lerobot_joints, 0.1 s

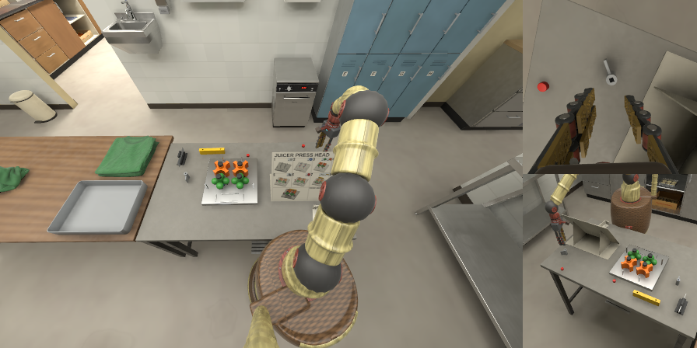R joints 40 35 26 68 1 52 48, 566 -443 945, 0 1 -100, -100 -2 0, 41. Torso joints 260. Base. Camera 43 159 1739, 51 -20 -84, -37 -93 0
{"j1.pos": 39.9, "j2.pos": 34.6, "j3.pos": 25.7, "j4.pos": 67.8, "j5.pos": 0.8, "j6.pos": 52.1, "j7.pos": 48.2, "grip.pos": 31, "t1.pos": 259.9, "forward.pos": 0.0, "left.pos": 0.0, "turn_left.pos": 0.0}

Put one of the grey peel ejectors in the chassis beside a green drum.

{"j1.pos": 40.8, "j2.pos": 37.8, "j3.pos": 26.6, "j4.pos": 66.3, "j5.pos": 0.4, "j6.pos": 48.9, "j7.pos": 43.5, "grip.pos": 31, "t1.pos": 259.8, "forward.pos": 0.0, "left.pos": -0.1, "turn_left.pos": 0.0}
